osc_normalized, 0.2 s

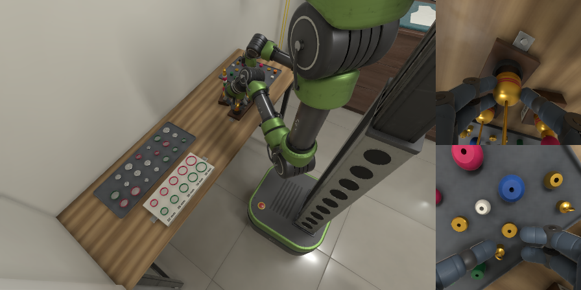R 494 -248 857, 0 0 -100, -78 62 0, 24, tips 0 -21 129, 12 20 131, -12 20 131. L 428 -16 885, 10 -25 -96, 93 37 0, 25, tips 0 21 145, 12 -21 146, -12 -20 147. Base. Camera 29 603 1629, 38 -42 -82, -82 -57 -8

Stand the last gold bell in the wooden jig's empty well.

[0.000, 0.000, 0.000, 0.000, 0.000, 0.000, 0.62, 0.000, 0.000, 0.000, 0.000, 0.000, 0.000, 0.000, 0.000, 0.000, -0.004, -0.003, -0.049, 0.000, 0.000, 0.000, 0.84, 0.000, 0.000, 0.000, 0.000, 0.000, 0.000, 0.000, 0.000, 0.000, 0.000, 0.000, 0.000]
